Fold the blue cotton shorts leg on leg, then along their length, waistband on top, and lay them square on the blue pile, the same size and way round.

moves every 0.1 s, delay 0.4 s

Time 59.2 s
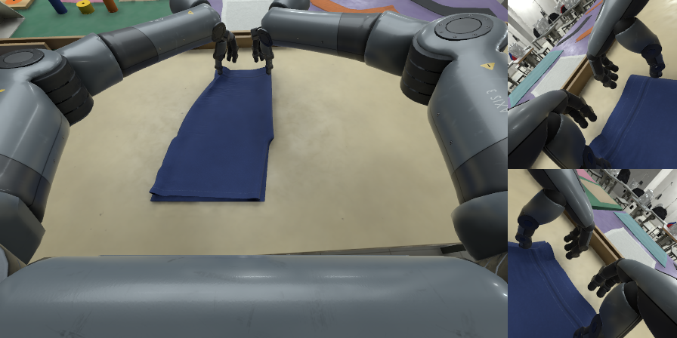C561 R504613409502600495461506592059t517509624i527585625m506585625r484585621e562546315 L474613409498600496458495410060t517491624i527415624m506415624r484415621e421555311 E500562

R499511501e495503500 L500511500
R499511501 L500510500
R499508501501500500500 L500507500
L499504499
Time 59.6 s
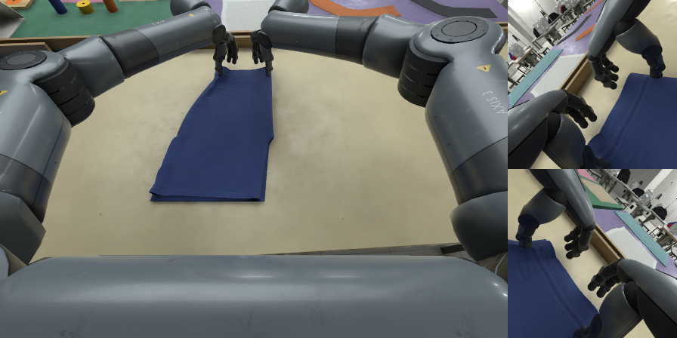C561 R504615409502600495461506592059t517509624i527585625m506585625r484585621e562547315 L473615409498600495458495410060t517491624i527415624m506415624r484415621e421555311 E500562

L500501499
hold
hold
hold
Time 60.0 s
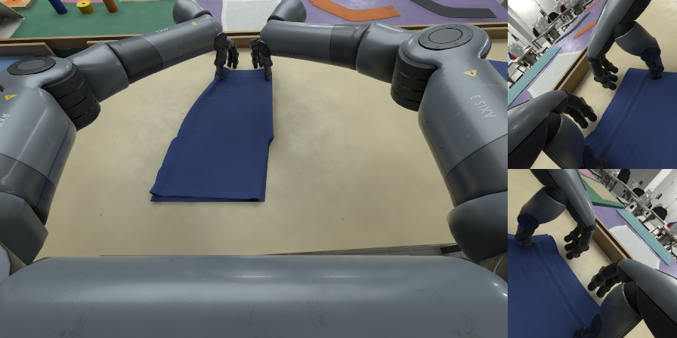C561 R504620409502600495461505592060t517509624i527585625m506585625r484585621e560549315 L473619409498600495458495410060t517491624i527415624m506415624r484415621e422557310 E500562

hold
R500501499 L500501500
R500503499 L500502500
R500504500 L500503500
R500503500 L500504500
R500503500 L500504500
R500503500 L500503499
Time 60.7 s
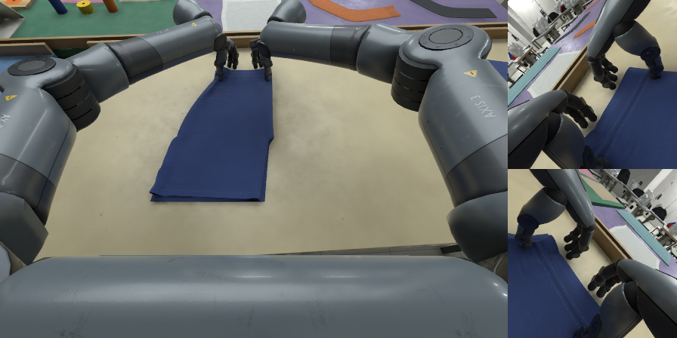C561 R504620409502600496461505592060t517509624i527585625m506585625r484585621e560549315 L473620409498600496458495410060t517491624i527415624m506415624r484415621e422558310 E500562

R500504500 L500503499
L500504500
R500504500
hold
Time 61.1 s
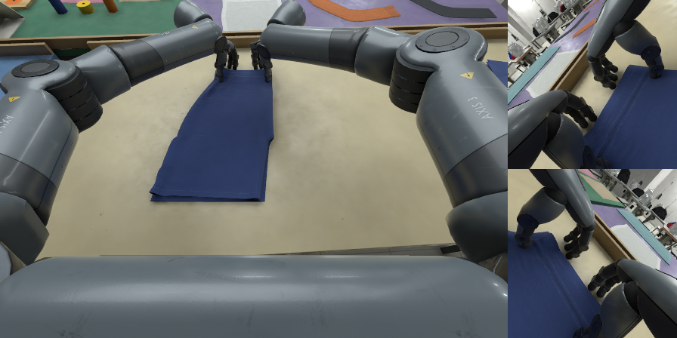C561 R504622409502600496461505592060t517509624i527585625m506585625r484585621e560550315 L473621409498600496458495410060t517492624i527415624m506415624r484415621e422558310 E500562

L500504500
R500505500 L500505500m500500501
hold
Lt501500500
hold
L500505500498500501500
hold
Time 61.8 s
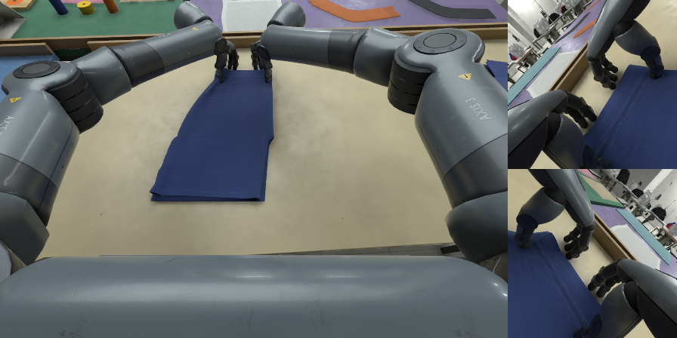C561 R504622410502600496461504592060t517508624i527585625m506585625r484585621e559551315 L473621410498600496458496410060t517492624i527415624m506415624r484415621e422559311 E500562

Rt501500500 Lt500499500
L500505500499500500500
L499505499501500499500
Rt500503500i500497500m500498500r500498500 L499505499502500498500t500497500i500502500m500502500r500502500
R500505499t500506500r501494500 L499505499501500499500t500495500i500503500m500501500r501506500
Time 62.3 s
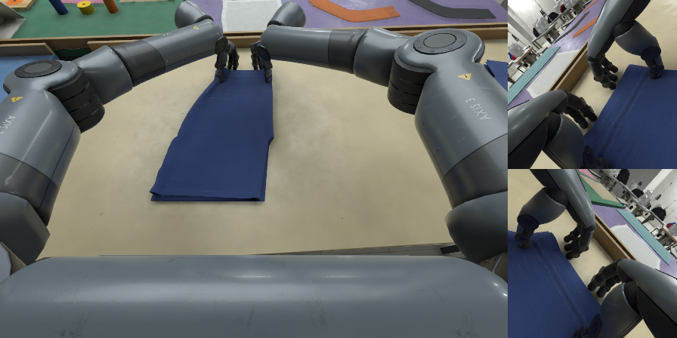C561 R504622410502600496461504592060t517508624i527585625m506585624r484585621e559551315 L473621410497600496458495410060t517492624i527415624m506415624r484415621e423559311 E500562

R500505498t501513500i499493500m500496500 L499504499t501488500i499507500m500504500
R501505498t502523497i499487499m500493499r500495500 L499505498t502478497i499512499m500506499r500505500
R501505498t502526496i499485499m500492499r500497500 L499505499t503467493i499518497m500510498r500504500
R501505499t503532492i499482497m500489498r501494500 L499505500t503468492i499517497m500511498r500505500
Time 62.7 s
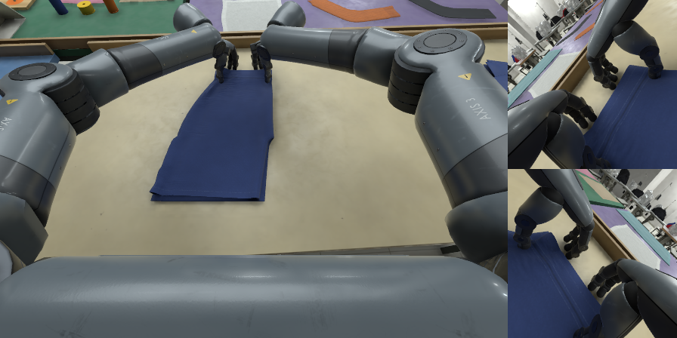C561 R504622410502600496461504592059t517509624i527584625m506584624r484584621e559551315 L473621409499600498457498410059t516491623i527416624m506416625r484416621e421559310 E500562

R501504500t502521495m500490499r501492500 L499504500t502479495i499513498m500510499r501508500
R501504500t501509498i499492498m500492499r501490500 L499503499t500494500i500506500m500508500r501509500
R501504498t500499501i500497500m500496500r501492500 L498503498t499503502i500502500m500505500r501508500
R502504498t499494502i500500501m500499501r500497500 L498504498t499507503i500499501m500502501r500503500
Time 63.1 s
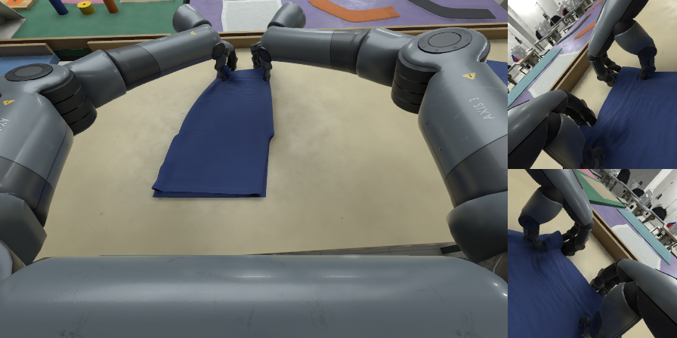C561 R504622408502600496461505592029t517528622i526572624m506577624r485578621e560550315 L473622408499600498458498409025t518469620i526431623m506424623r485423621e420559310 E500562

R502504498t499488503i500502501m500501501 L498505498t499513504i500497501m500500501r500499500
R502504498t498485504i500504501m500502501r500503500 L497505498t499516504i500494502m500498501r500497500
R502505498t499489504i500501501m500499501r500499500 L497505498t499512504i500497502m500501501r500500499
R502505498t499496502m500500501r500495500 L498506498t498511503r500501500
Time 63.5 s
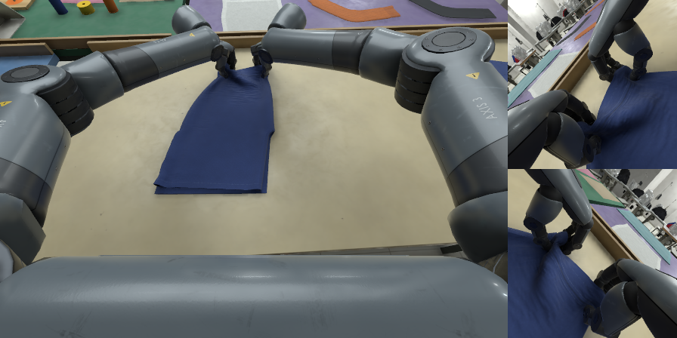C561 R504622408502600496461505592010t518540619i525565623m506568623r486568621e562550315 L473622408499600499457498410009t518459619i525436623m506432623r486432621e419560309 E500562

R501506498t500504500i500495499m500498500 L498506498t499506502i500501500m500503500r500503500
R501506498t501514496i499490497m500495498r500496500 L498507497t500500501i500503499m500502499r501507500
R502506498t502523491i499485495m500492497r500498500 L497506497t501489497i499509497m500505498
R502506498t503524490i499485495m500492497r500498500 L497506498t502480493i499515496m500507497
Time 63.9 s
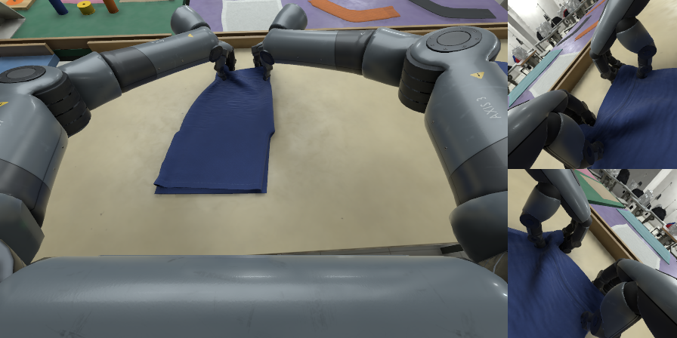C561 R505622407502600496461504592021t517532622i525568625m506569624r485569621e563550315 L472621407499600499457499410020t518468622i525432625m506431625r485431621e417560309 E500562

R501504499r500498500 L498506499t503476490i499517495m500509497
R502504499i499487496m500494499r500498500 L498505499r500501500
R503505498t503516493i499486496r500498500 L497504498t502482492i499513495m500507498r500502500
R503505497i499485495m500493498r500497500 L497504498m500507498r500503500
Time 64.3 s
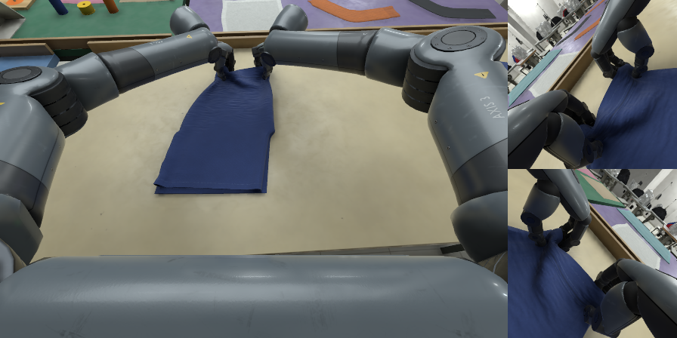C561 R505622406502600496461505592003t518543619i525562623m506564623r486564621e564549315 L472621406499600499457498410012t517463621i525437624m506434624r486438621e416559309 E500562

Rt503517493i499484495m500493498 L497505498t503482492i499514495m500508498r500503500
R503505498t503517492m500492497r500497500 L497505498i499515495r500503500
R503506497i499483494 L496505498t503482491m500508497r500503500
R503506498t503518491m500491497r500498499 Lt503481491i499516494m500509497r500503500
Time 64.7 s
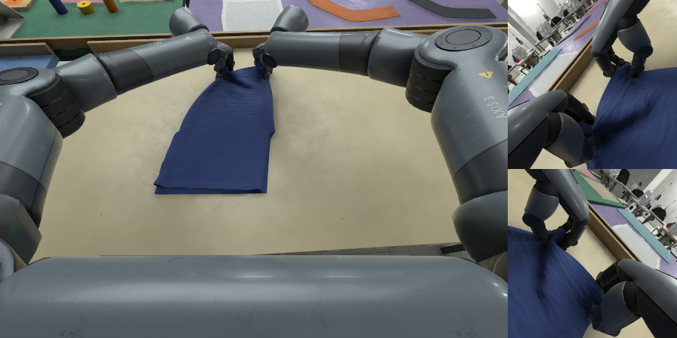C561 R505622405502600496461504592001t517545619i525562624m506563623r486561621e565549314 L472622405500600499457499410002t518457619i525440623m506437623r486439621e415560308 E500562

Ri499482494
Li499516494
L497506499t503481491i499517494m500509497r500502499
Rt503519491m500491497r500499500
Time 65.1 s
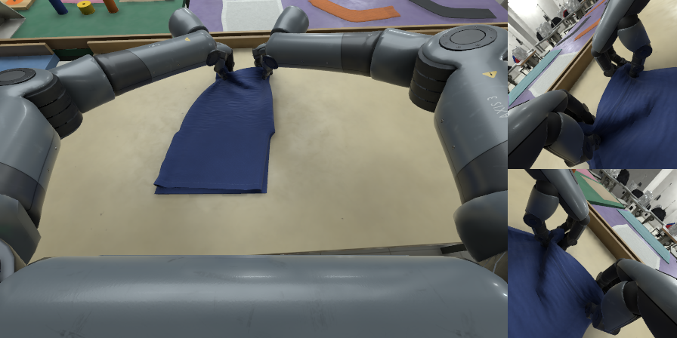C561 R505622405502600496461504592001t517545619i525562624m506563624r486558621e566549314 L472621405500600499457499410001t518456620i525440624m506438624r486441621e414560308 E500562

hold
Ri499482493 Lt503480490i499517493m500509496r500502500
Ri498481493m500490496r500499500
Rt503519490
hold
R503505499t503520490 L496505500
R503500498498501499500 L497500499
R502495497 L497494498499499501500
R502487497r500499500 L498487497499499501500
R502481495499500500500m500490496 L498481495t503480490i499518493
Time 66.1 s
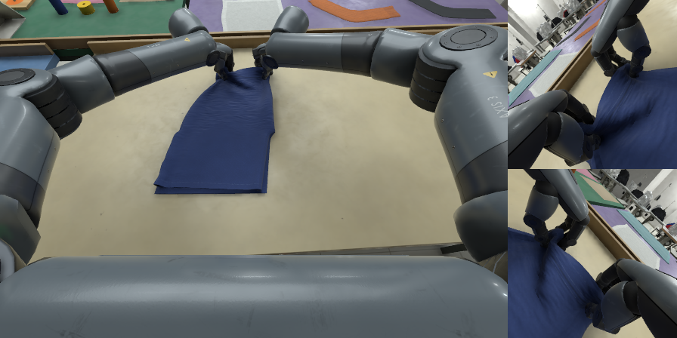C561 R505622405502600497461504592000t517545620i525562625m506562624r487556621e566549314 L472621404500600499457499410000t518456620i525440624m506439624r487443622e414560308 E500562

R502476493i498481493 L498476493
R502474492 L498474492r500501500
R502473490500500499500t504520490 L498473490
R501472488r500499500e511479496 L498472488t503479490
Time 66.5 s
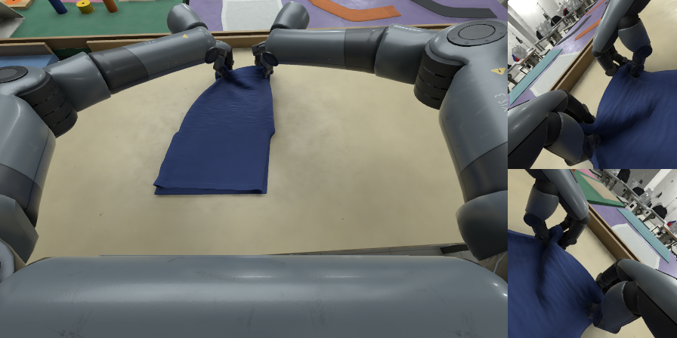C561 R505619403502600495462506592000t516546620i525561625m506561624r487556621e568547313 L472619403499600498458498409000t518456620i525440624m506441623r487444621e413558306 E500562

R501471486 L498471486m500508497
R502471483m500490496 L498471483
R502473481 L498473481r500501500e485483492
R502473480 L498474480i498519493e486485492
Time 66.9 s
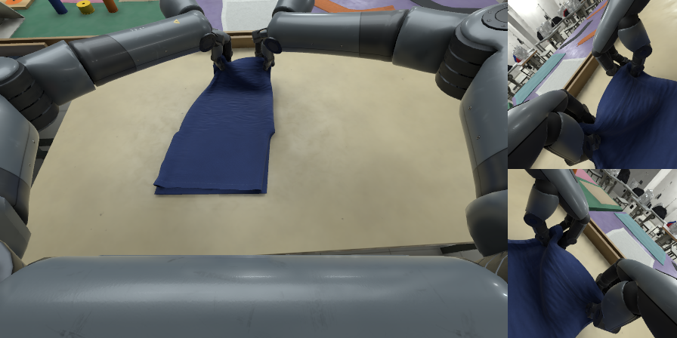C561 R505609399502600494461506592000t516546620i525560625m506561624r487555621e573541312 L472608399499600498458498409000t518456620i525440624m506441623r487445621e408554305 E500562

R502476478t504521489 L498475479t503479489e486487491
R501477478i498481492 L498477478m500509496
R502480477 L498480476t503478489r500501500
R502481477 L498482477i498519492
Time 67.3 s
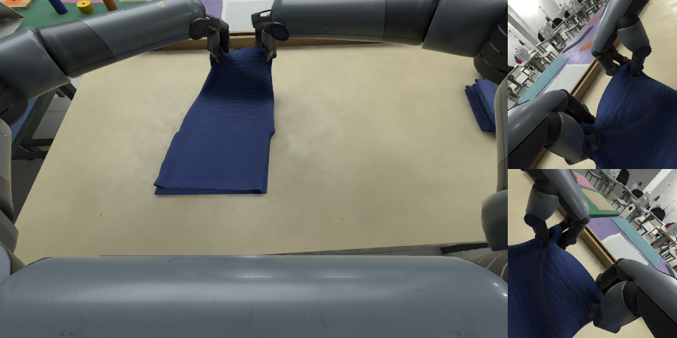C561 R505596392502600495461506592000t516546620i525560625m506560624r487554621e579533310 L472596392499600498458498409000t518455620i525440624m506441624r487445621e402548302 E500562

R502485477 L498485478
R501487479 L498487479
R501489481e509490492 L498490480
R502491483e508490492 L498492483
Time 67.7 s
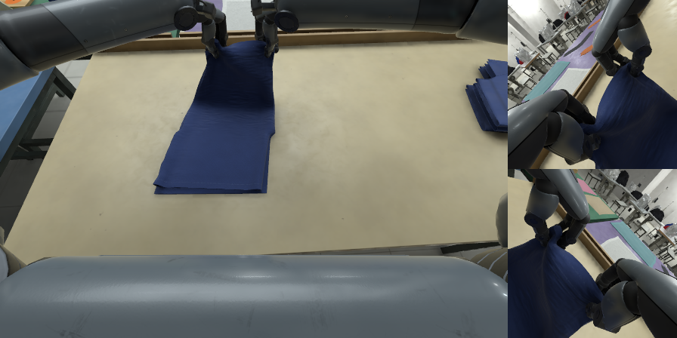C561 R505587383502600495461506592000t516546620i525560625m506560624r487554621e585527306 L472586382499600498458498409000t518456621i525440625m506441624r487446621e396543298 E500562

R502493485 L498494486
R502495488 L498496488
R501497494 L498497493
hold
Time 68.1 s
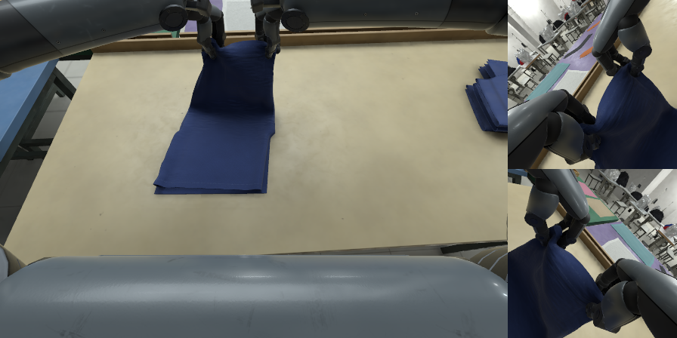C561 R505581373502600494461506592000t516546620i525560625m506560624r487554621e589524302 L472581373499600498458498409000t518456621i525440625m506441624r487446621e392540294 E500562

hold
hold
R502499500
hold
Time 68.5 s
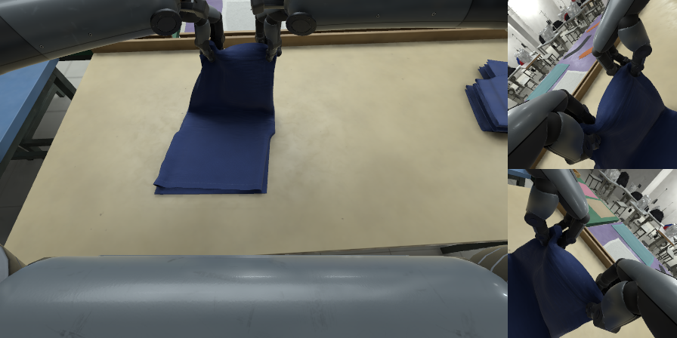C561 R505579368502600494461506592000t516546620i525560625m506561624r487554621e591522300 L472579368499600498458498409000t518456621i525440625m506441624r487446621e389539291 E500562

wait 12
B494500500
B482500500
B467500500
B455500500
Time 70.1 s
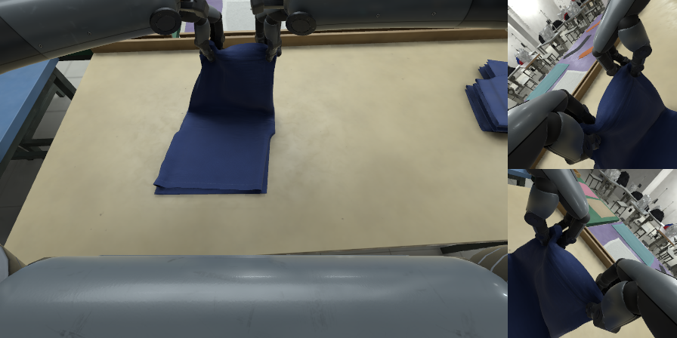C561 R505580368502600494461506592000t516546620i525560625m506561624r487554621e591522300 L472579368499600498458498409000t518456621i525440625m506441624r487446621e390539291 E500562

B447500500
B443500500
B444500500
B449500500
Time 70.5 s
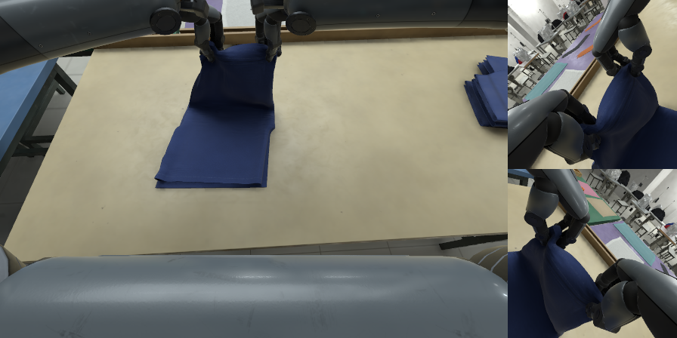C561 R505580368502600493461507592000t516546620i525560625m506561624r487554621e592522298 L472580368499600497458497409000t518456621i525440625m506441624r487446621e390538289 E500562

B458500500
B470500500
B484500500
hold
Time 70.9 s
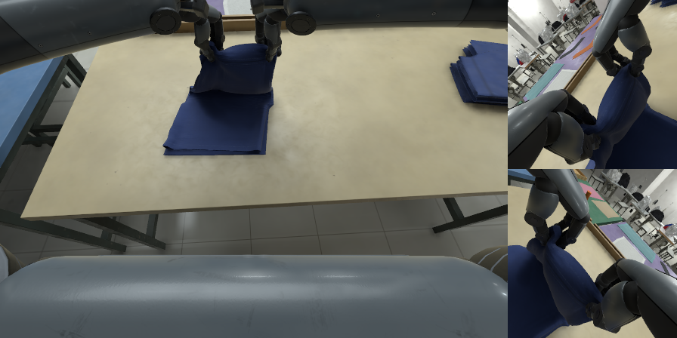C561 R505579368502600494461506592000t516546620i525560625m506561624r487554621e591522301 L472579368499600498458498409000t518456621i525440625m506441624r487446621e390539292 E500562

hold
hold
hold
hold
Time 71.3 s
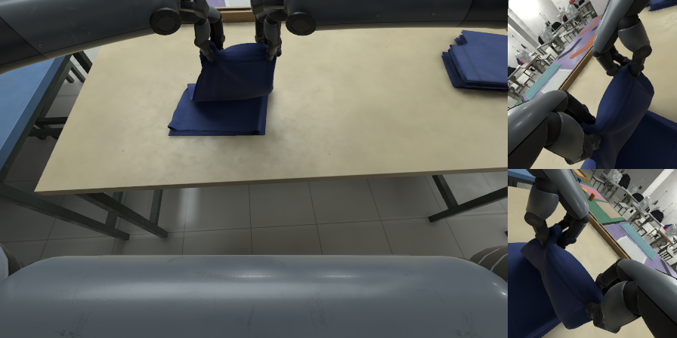C561 R505579369502600495461506592000t516546620i525560625m506560624r487554621e592522302 L472578368499600498458498409000t518456621i525440625m506441624r487446621e390539293 E500562

hold
hold
R500501501 L500501501500500500500
hold
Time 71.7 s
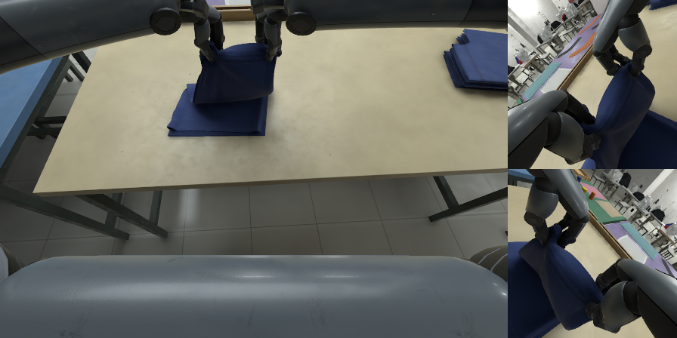C561 R506580368502600494461507592000t516546620i525560625m506561624r487554621e592522300 L472579368499600498458497409000t518456621i525440625m506441624r487446622e390539291 E500562

hold
hold
hold
hold
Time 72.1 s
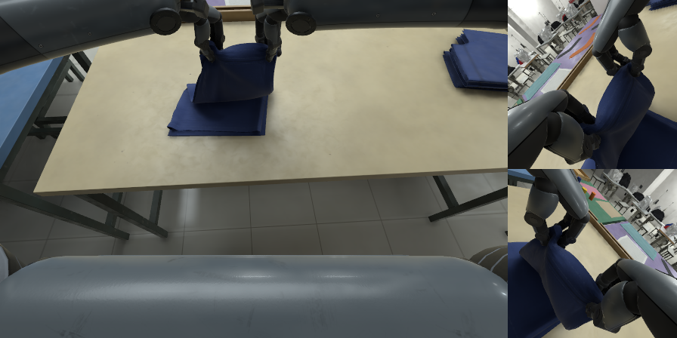C561 R505580368502600494461506592000t516546620i525560625m506560624r487554621e591522300 L472579368499600498458498409000t518456621i525440625m506441624r487446621e390539291 E500562

R500501497501500500500 L500501497501500500500
R500503494503500500500 L500503493503500500500
R500505491504500500500 L500505491504500500500
R500507490504500500500 L500506490504500500500
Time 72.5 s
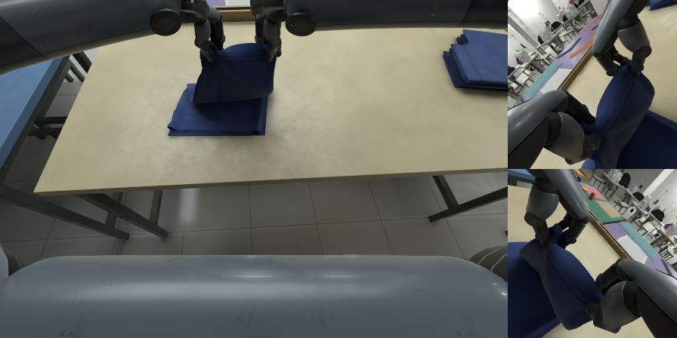C561 R505580368503600494461506592000t516546620i525560625m506560624r487554621e591522300 L472579368499600498458498409000t518456621i525440625m506441624r487446621e390539291 E500562

R500509489505500500500 L500509489505500500500
R500510488506500500500 L500510488506500500500
R500511487506500500500 L500511487506500500500
R500512486507500500500 L501512486507500500500
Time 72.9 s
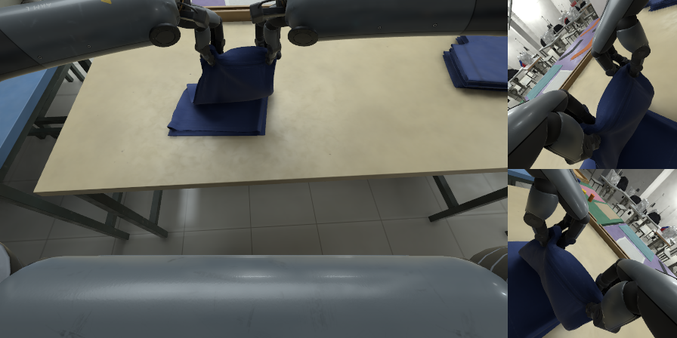C561 R505581366503600498461503592000t516546620i525560625m506560624r487554621e593523299 L472580366499600502458501409000t518456621i525440625m506441624r487446621e388539290 E500562

R500513486507500500500 L501513486507500500500
R500514486507500500500 L500514486507500500500
R500514486508500500500 L500515486508500499500
R500516486508500499500 L500515486508500499500
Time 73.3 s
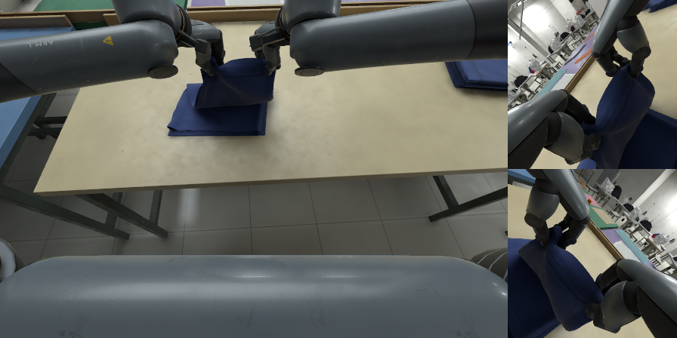C561 R505585361502600507461495592000t516546620i525560625m506560624r487554621e596525298 L472585361499599510458509410000t518456621i525440625m506441624r487446621e384542285 E500562

R499517487508500499500e502512501 L501516487508500500500
R499517487508500500500 L501517488508500500500
R500517488508500500500 L500517488508500500500
R500517489508500500500 L500516488508500500500
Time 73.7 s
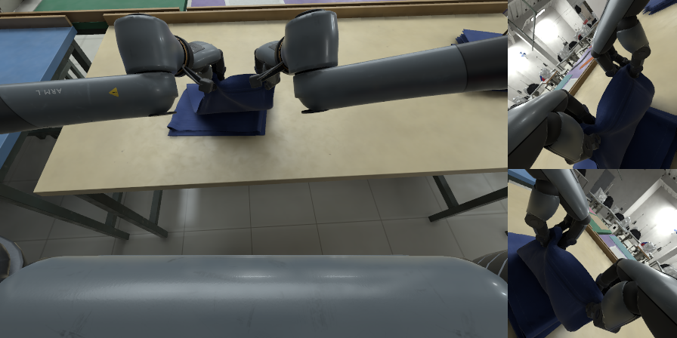C561 R505591356502598518461484591000t516546620i525560625m506561625r487554621e599531297 L472591356500598522458520411000t518456621i525440625m506441624r487446621e381546280 E500562

R499517489507499500500r500499500 L500517489507500500500
R499516490507499500500 L500517490507500500500e498513492
R500516491506500500500 L500515491507501500500
R500515492506500500500 L501514492506501500500
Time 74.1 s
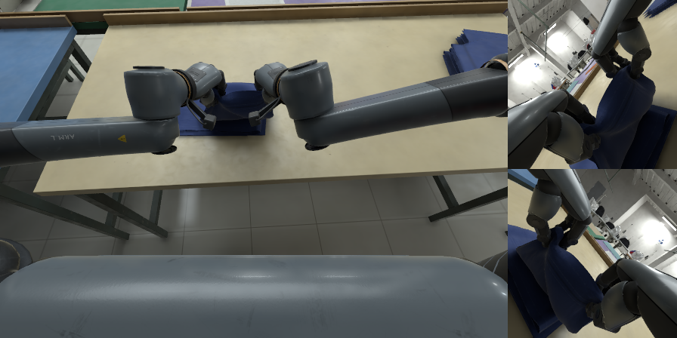C561 R505599351503595530462473588000t516546620i525560625m506561625r487554621e600537297 L472598350500594534458530414000t518455621i525440625m506441624r487446621e379553276 E500562

R500514494506500500500 L500514494505500500500
R500512495505500500500 L500513495505500500500
R500510495504500500500 L500510496504500499500
R500508496503500500500e496506502 L500508496503500499500
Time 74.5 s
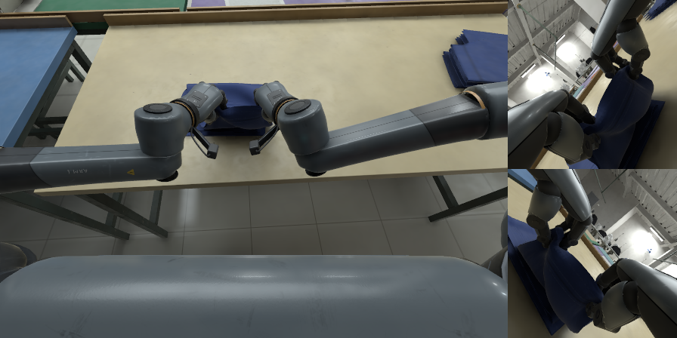C561 R505606347503591540461464585000t516547620i525560625m506561625r487554621e600545297 L472605346500590544458540419000t518455621i525440625m506441624r487446621e378560272 E500562

hold
R500502499 L500501499
R500500500 L500500500
hold
